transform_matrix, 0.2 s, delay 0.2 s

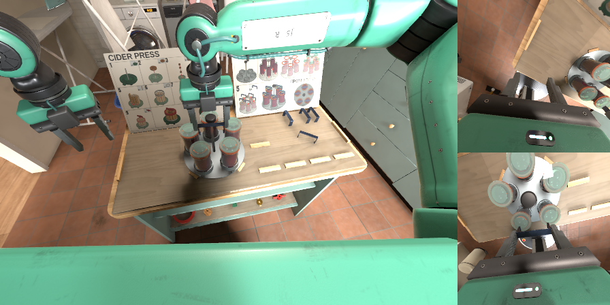R 465 41 222, 0 -1 -100, 12 -99 1, 71. L 407 322 229, 0 0 -100, 50 -86 0, 57. Camera 129 0 540, 60 -1 -80, -2 -100 0
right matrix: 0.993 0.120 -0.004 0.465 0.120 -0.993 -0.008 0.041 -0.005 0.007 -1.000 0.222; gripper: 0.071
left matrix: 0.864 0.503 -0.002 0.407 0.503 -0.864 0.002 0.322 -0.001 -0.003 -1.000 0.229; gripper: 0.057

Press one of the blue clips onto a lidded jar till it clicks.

right matrix: 0.986 0.167 0.000 0.510 0.167 -0.986 -0.006 0.112 -0.001 0.006 -1.000 0.214; gripper: 0.046
left matrix: 0.864 0.503 -0.002 0.407 0.503 -0.864 0.001 0.322 -0.001 -0.002 -1.000 0.229
